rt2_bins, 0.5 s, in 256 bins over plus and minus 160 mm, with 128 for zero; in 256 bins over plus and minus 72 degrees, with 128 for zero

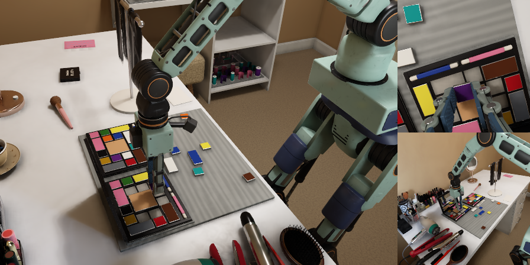R 611 2 68, -1 0 -100, 4 100 0, 26. Base. Camera 832 635 732, -37 -70 -61, -90 43 5

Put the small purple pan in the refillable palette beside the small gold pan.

0 164 165 120 128 128 132 213 128 128 128
